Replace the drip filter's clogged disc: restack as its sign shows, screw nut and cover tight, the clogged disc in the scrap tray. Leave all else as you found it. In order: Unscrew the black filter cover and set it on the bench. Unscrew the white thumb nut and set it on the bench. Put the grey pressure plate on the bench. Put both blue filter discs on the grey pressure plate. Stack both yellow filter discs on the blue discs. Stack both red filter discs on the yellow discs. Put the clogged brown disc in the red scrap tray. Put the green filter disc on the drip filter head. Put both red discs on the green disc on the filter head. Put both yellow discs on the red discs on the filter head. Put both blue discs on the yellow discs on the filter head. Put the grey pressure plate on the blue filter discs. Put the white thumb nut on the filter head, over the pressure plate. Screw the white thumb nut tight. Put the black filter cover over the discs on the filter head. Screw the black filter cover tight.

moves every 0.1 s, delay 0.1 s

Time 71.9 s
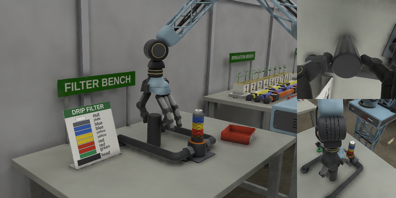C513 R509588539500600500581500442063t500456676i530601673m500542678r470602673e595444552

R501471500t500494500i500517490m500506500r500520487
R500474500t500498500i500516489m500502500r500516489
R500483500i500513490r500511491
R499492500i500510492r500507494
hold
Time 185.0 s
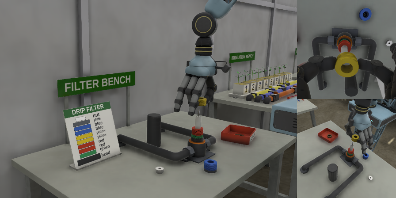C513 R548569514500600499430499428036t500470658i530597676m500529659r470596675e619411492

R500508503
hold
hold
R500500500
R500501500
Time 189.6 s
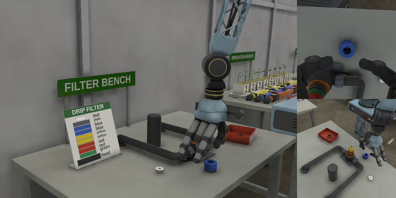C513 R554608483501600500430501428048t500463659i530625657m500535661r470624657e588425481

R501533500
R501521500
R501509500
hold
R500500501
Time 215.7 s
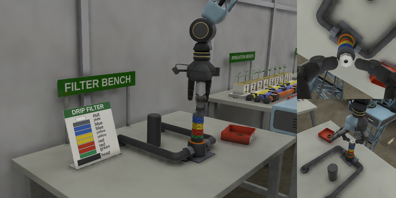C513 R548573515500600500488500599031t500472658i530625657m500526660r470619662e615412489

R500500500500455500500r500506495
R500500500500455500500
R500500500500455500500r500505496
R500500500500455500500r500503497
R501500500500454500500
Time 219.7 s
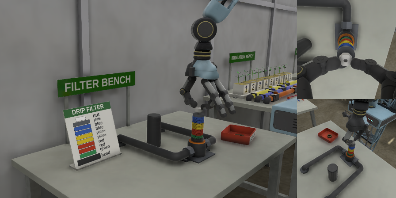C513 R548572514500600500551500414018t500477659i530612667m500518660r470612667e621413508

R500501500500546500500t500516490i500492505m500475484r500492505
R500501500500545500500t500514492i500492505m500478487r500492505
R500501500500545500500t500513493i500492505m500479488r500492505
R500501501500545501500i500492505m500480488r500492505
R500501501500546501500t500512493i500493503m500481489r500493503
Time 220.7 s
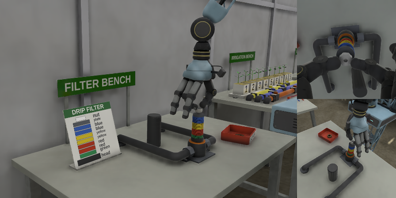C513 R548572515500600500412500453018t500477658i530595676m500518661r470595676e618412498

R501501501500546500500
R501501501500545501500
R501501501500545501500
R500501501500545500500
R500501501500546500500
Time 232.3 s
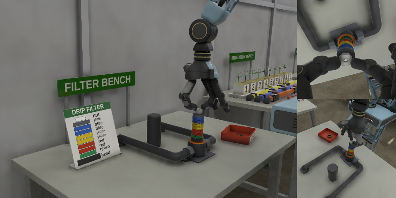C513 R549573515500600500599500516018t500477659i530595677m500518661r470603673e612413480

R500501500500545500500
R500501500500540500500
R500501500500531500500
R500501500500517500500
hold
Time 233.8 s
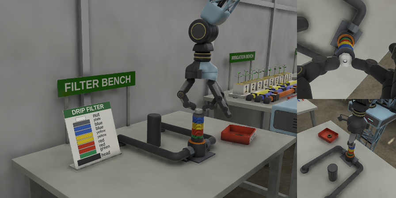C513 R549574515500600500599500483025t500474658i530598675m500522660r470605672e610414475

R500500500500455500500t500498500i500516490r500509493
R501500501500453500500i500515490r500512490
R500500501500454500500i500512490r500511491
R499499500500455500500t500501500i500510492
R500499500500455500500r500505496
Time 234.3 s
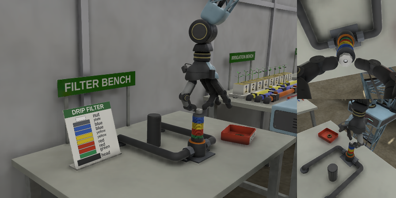C513 R548574515500600500578500563031t500472658i530619662m500526661r470623659e612413482

R500500501500455500500
R500500501500455500500i500504496r500501499
R500500500500454500500
R500500500500454500500i500503497
R500500500500455500500i500504496
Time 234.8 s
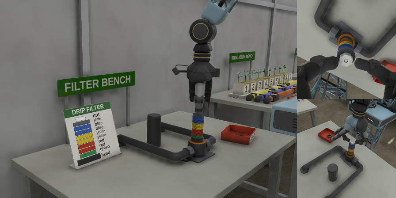C513 R548574515500600501503499600030t500472658i530621660m500526661r470624658e614413488

R500500500500455500500
R500500500500455500500
R500500500500455500500
R500500500500455499500
R500499500500455499500
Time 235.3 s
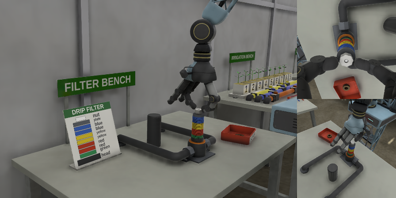C513 R548574515500600501427500568030t500472658i530622660m500526661r470623658e615412492

R500500500500455500500
R500500500500455500500e502500505
R501500500500455500500
R500500499500454500500
R501500500500454500500
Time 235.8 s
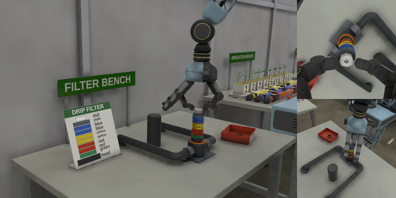C513 R548574514500600500401500490030t500472658i530622660m500526661r470623658e616412496

R500500500500455499500
R500500500500455499500
R500500500500455500500
R501500500500455500500
R501500500500455500500
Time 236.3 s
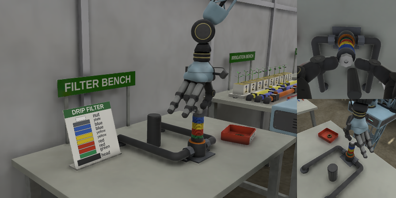C513 R548574514500600500442500418030t500472658i530622660m500526661r470623658e618413501

R500500500500455500500
R500500500500455500500
R500500500500455500500
R500500500500454500500
R500499500500454500500
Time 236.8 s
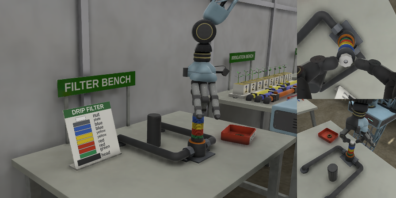C513 R548574514500600500532500405030t500472658i530622660m500526661r470623658e619413506

R500499500500455500500e501500506
R500500500500455500500
R500501500501456500500
R500500501500461500500
R500500500500470500500
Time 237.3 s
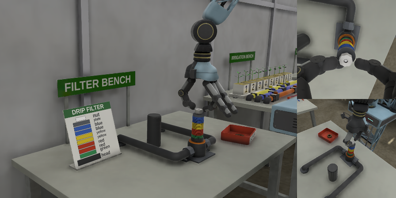C513 R548574514500600500589500455030t500472658i530622660m500526661r470623658e620413510

R500500500500484500500
hold
hold
R500500501500500500500t500501500i500503497m500498500
Rt500505500m500495500
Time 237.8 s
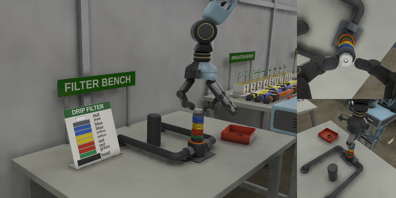C513 R548574514500600500593500464030t500472658i530621660m500525661r470623658e620413511

R500499500m500494500
R501499500500501500500t500504500m500494500
Rt500503500m500494500
R500500500500503500500t500503500
R500500500500515500500t500501499i500503497m500497498r500501499
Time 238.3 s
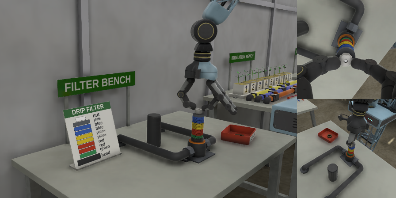C513 R548573515500600500592500462018t500477659i530621661m500518661r470623658e620413511

R500501500500528500500t500507494i500501499m500486491r500498501
R500501499500538500500t500514491i500497502m500476484r500495504
R499500500500543500500t500515490i500494505m500474483r500492506
R499500500500545500500t500517491i500494505m500473484r500493505
R499500500500546500500i500496503m500474484r500496503
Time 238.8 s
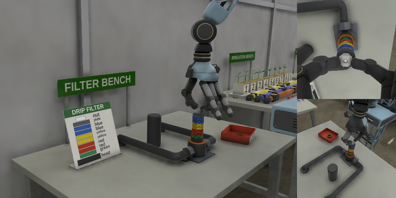C513 R548574514500600500539500408018t500477658i530612667m500518660r470608670e619413507

R499500500500546500500t500516491i500496503m500475485r500499501
R499500500500545501500t500515492m500476486
R499500500500545501500t500514492i500497502m500477487
R500500501499546500500t500513493m500479488
R500500501499546500500t500512493r500499500
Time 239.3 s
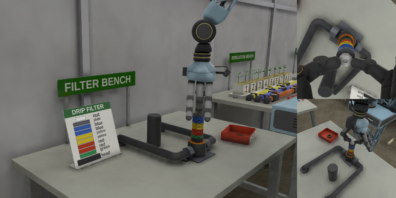C513 R548574514500600500456500410018t500477658i530608670m500518661r470609670e618413502

R500500501500545500500m500480489
R500500501500545500500t500511494m500481489r500499500
R500500501500545500500r500495503
R500500501500545500500m500482490r500493504
R500501502500546500500i500499500
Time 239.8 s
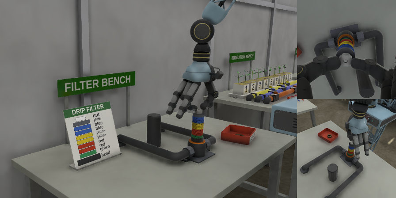C513 R548574514500600500404500474018t500477658i530608670m500518661r470602673e616412498

R500501502500546500500e497500489
R500500502500545501500i500498501r500497501
R501500502500545501500i500495503
R501501502500545500500i500494503r500497501
R501501502500545500500i500496502r500496501
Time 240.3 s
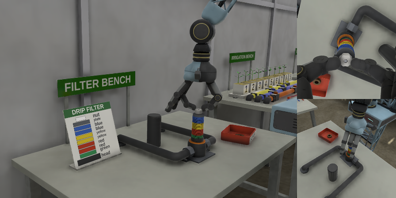C513 R548574515500600500412500548018t500477658i530602673m500518661r470598675e615413493

R501501501500546500500i500497501
R501501501500546500500i500496501r500498501
R501501501500545500500
R501501501500545500500i500496502
R501501501500545500500
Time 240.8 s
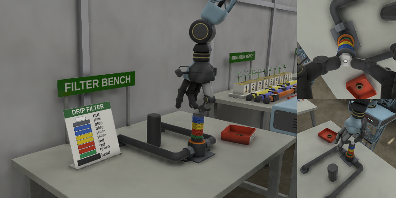C513 R548574515500600500487500599018t500477659i530596676m500518661r470595676e614413489

R501501501500545500500
R501501500500545500500
R501501500500546500500
R501501500500546500500e495502486
R501501500500546500500
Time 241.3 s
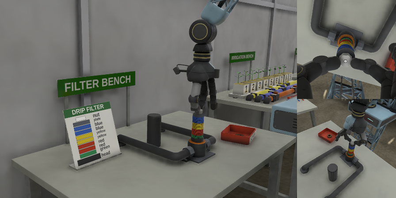C513 R548574515500600500560500580018t500477659i530595676m500518661r470594676e612413484

R500501500500546499500
R500501500500547499500
R500501500500547500500
R500501500500547500500
R500501500500545500500
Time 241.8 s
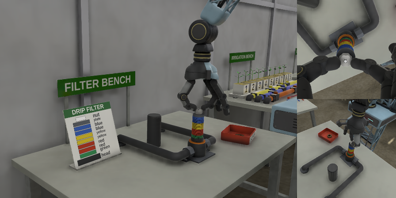C513 R549574515500600500600500497018t500477659i530595676m500518661r470594676e610414477

R500501500500540500500
R500501500500529500500
R499501500500515500500
hold
hold
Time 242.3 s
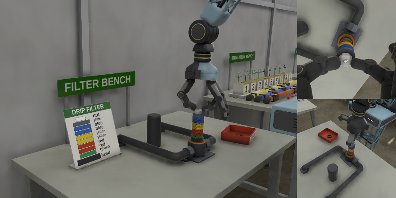C513 R549574515500600500592500462018t500477659i530595676m500518661r470594676e609415473

Rt500509495m500485492e497501496
R500501500500500500500t500503498m500494497
Rt500499500m500500501e496502493
R500501500500498500500m500501500
Rt500499500
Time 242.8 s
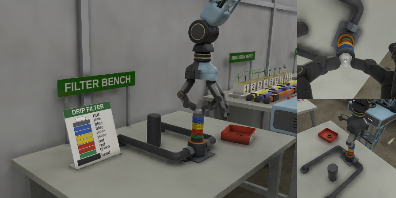C513 R549574515500600500592500462018t500476658i530595676m500518661r470594676e608416470

R499500501500497500500t500498500m500502500
R500500501500488500500t500496500m500504500
R500500500500476500500t500494500i500508496m500509500r500509496
R500500501500464500500t500496500i500517491m500507500r500517491
R500500501500456500500t500499500i500520488m500504500r500520488
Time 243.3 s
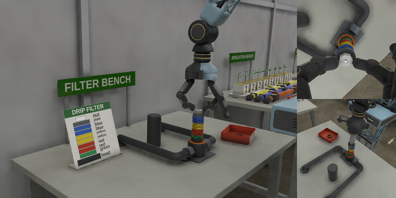C513 R548574515500600500600500494030t500472658i530603673m500525661r470603673e609415474

R500500500500453500500i500519487r500519487
R500500500500452500500i500512490r500514490
R500500500500452500500i500509493r500508493
R499500500500454500500r500504497
R500499501500455500500i500503497r500504496
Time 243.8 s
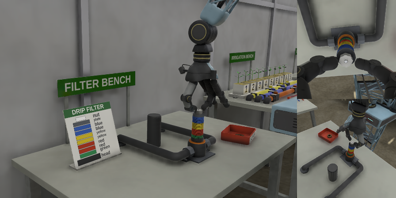C513 R548574515500600500561500579031t500472658i530624658m500526661r470622660e611414482

R500499501500454500500r500504496
R500500500500454500500i500501499r500502498
R500500500500455500500
R500500500500455500500
R500500500500454500500
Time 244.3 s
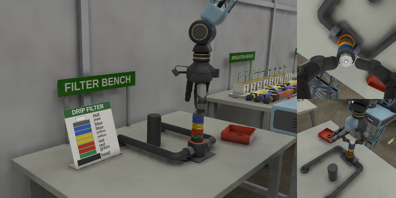C513 R548574515500600500480500598031t500472658i530625657m500526661r470625657e613413487

R500500500500454500500
R500500500500455500500e503500506
R501500500500455500500
R500500500500454500500
R500499500500454500500
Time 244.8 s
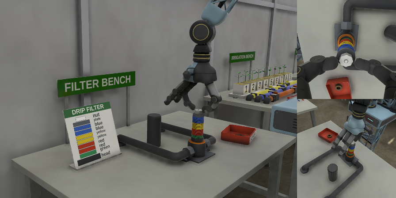C513 R548574515500600500413500548031t500472658i530625657m500526661r470625657e614413492

R500499500500455500500
R500500499500455500500
R500500500500455500500
R501500500500454500500
R501500500500454500500
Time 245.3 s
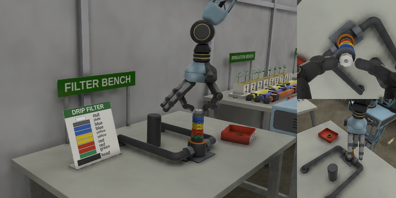C513 R548574515500600500403500474031t500472658i530625657m500526661r470625657e616413496

R500500500500455499500
R500500500500455499500
R500500500500457500500
R501500500500463500500
R500500500500472500500
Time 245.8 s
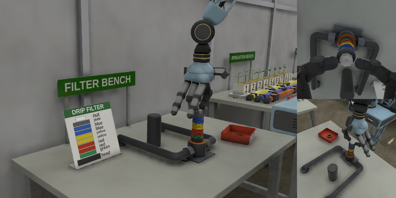C513 R548574515500600500456500410031t500472658i530625657m500526661r470625657e617413501

R500500500500486500500
R500500500500496500500
hold
hold
R500499500500502500500t500503500m500497500
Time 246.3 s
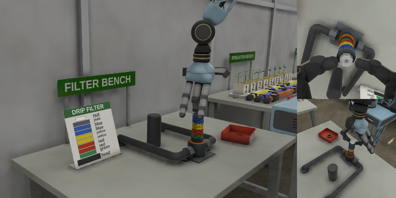C513 R548574515500600500464500407031t500472658i530625657m500526661r470625657e617413501

R500499499500503500500t500506500m500493500
Rt500509500m500490500
Rm500497500
Rt500503497i500497503m500493496r500497502
R500501500500502500500t500509494i500493506m500484490r500493506
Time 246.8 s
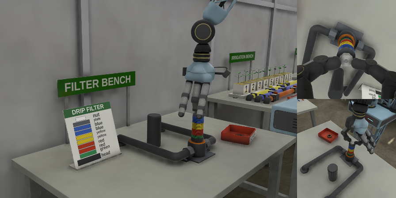C513 R548574514500600500461500408018t500477659i530624658m500519660r470623658e617413501

R500501499500512500500t500515489i500493506m500475483r500493506
R500500500500524500500t500517489i500492506m500473482r500492506
R500500500500535500500t500519489i500492506m500471482r500492506
R500500500500542501500i500492506m500470481r500492506e497499489
R499500500500545501500i500492505r500492505
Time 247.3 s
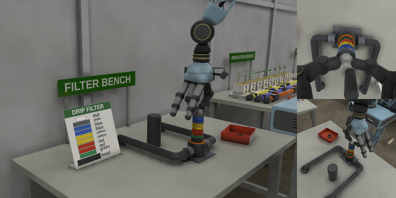C513 R548574514500600500422500437018t500478658i530613667m500519660r470612667e616413498

R499500501500545500500t500519488i500492505r500492505
R500500501500545500500i500492505r500492505
R500500501500546501500i500492505r500492505
R500500501500546501500i500493504r500492504
R500500501500545500500
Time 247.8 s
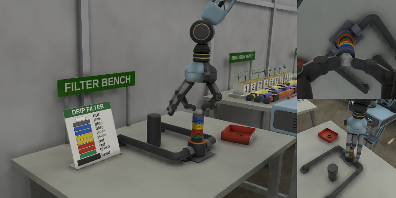C513 R548574515500600500403500525018t500478658i530600674m500519660r470599675e615413494

R500500501500545500500
R500500501500546501500i500498500r500497501
R501500501500546501500
R501501501500545500500i500498501
R501501501500545500500i500497501
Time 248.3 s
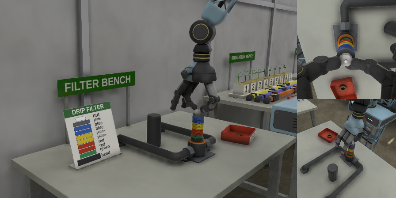C513 R548574515500600500448500586018t500478659i530597675m500519660r470595676e613413490

R501500501500545500500
R501500501500546500500e496502487
R501501501500546500500
R501501501500545500500
R501501501500545500500
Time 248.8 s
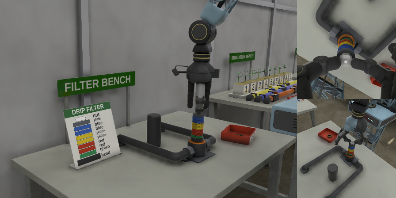C513 R548574515500600500538500593018t500477659i530594676m500518660r470595676e612413484

R501501500500546500500
R501501500500545500500
R501501500500540500500
R500501500501532500500
R500501501501518500500
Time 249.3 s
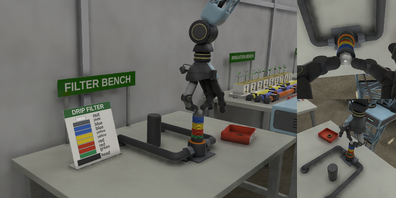C513 R548574515500600500588500547018t500477659i530594676m500518661r470595676e611414479

R500501501500507500500
hold
hold
R500501500500499499500t500516491m500477486
Rt500506497m500491496
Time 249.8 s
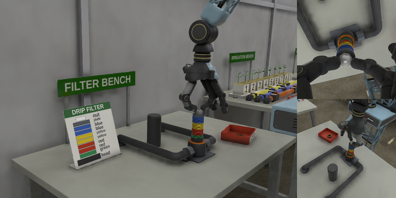C513 R548574515500600500589500545018t500477659i530594676m500518661r470595676e610414479

Rt500499500m500499500
Rm500501500
Rt500499500
R500500500t500498500m500502500
R500496500t500496500m500504500
R500492500t500494500i500510495m500508500r500510495
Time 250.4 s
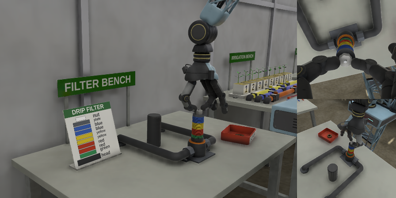C513 R548573515500600500589500545024t500474659i530594676m500521661r470595676e610414479

R500486500t500496499i500520489r500517491
R501482500t500499499i500520489m500504499r500517490
R501484500i500515490r500516489
R501489500i500512491r500513490
R499495500i500509493r500510493
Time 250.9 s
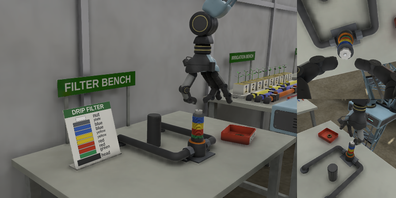C513 R549566515500600500589500546031t500471658i530618662m500526660r470618662e618411479

Ri500506495r500506495
Rr500503497
Ri500500499
Ri500504496m500500501
Rt500493508i500505496m500507508
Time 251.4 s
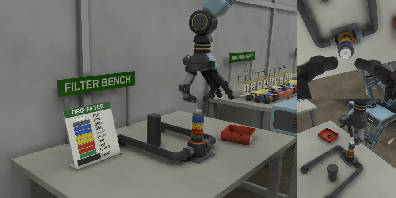C513 R548566515500600500589500546031t500472658i530620661m500526660r470624657e618411479

Rt500475518m500527518
Rt500451520m500549518
Rt500450512i500501499m500553509
Rt500463501m500536500
Rt500478496m500517497
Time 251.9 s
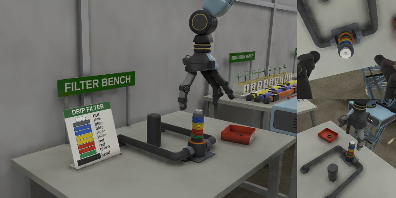C513 R548566515500600500589500546143t500419679i530625657m500585680r470624657e618411479

hold
Rt500494498
Rt500500499m500498500
R500499500500494500500t500505500m500494500
R499498501500486500500t500508500m500491500
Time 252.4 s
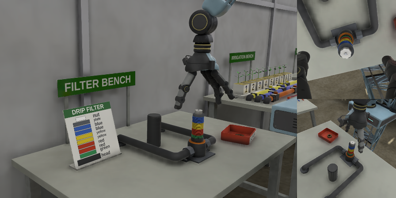C513 R548566515500600500586500551149t500412676i530625657m500585678r470624657e618411480

R497496502500473500500t500509500m500491500
R495496503500462500500t500510500m500490500
R492496505500457501500t500509500m500490500
R490497507500457501500t500507500m500489500
R490498507500458500500t500506500m500489500
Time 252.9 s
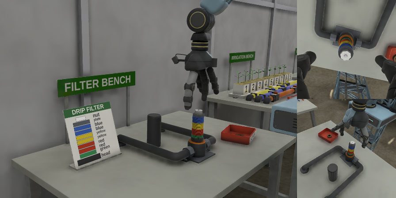C513 R545564518500600500531500595120t500425677i530625657m500569678r470624657e618411483

R489499507500458500500t500506499m500489500
R489499507500459500500t500507499m500489500
R488499508500459500500t500508499m500489500
R488500508500458500500t500508500m500489500e490503505
R487501508500458500500t500509500m500489500
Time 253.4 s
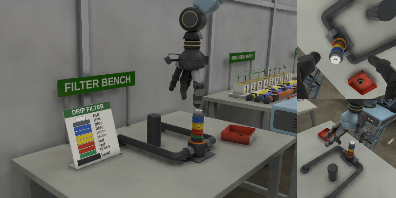C513 R539564521500600500462500593096t500434676i530625657m500553678r470624657e613413487

R487500508501458500500t500509500m500495500
R487501509500458500500t500510500m500495500
R486501509500458501500t500510500
R486502509500458501500t500509500
R487501508500457500500t500500499m500496500
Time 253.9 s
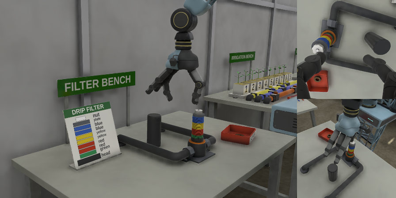C513 R531565526500600500407500538076t500447676i530625657m500546678r470624657e608415493

R487502508500457500500t500509499i500497503m500482497r500498502
R486502509500456500500t500502500i500500499m500501500r500501500
R486503510500456500500t500503500i500500499m500502500r500501500
R486503509500456500500t500501500m500509501
R486504509500456500500
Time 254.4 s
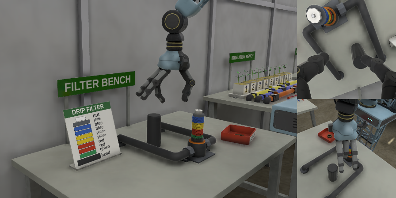C513 R523566531501600500413500450069t500451676i530624657m500543678r470625656e603418501

R487504509500456501500i500501500e492506513
R487504509500456501500i500500501e492507514
R486504508500456500500i500500501
R487505509501455500500
R487506508500454500500
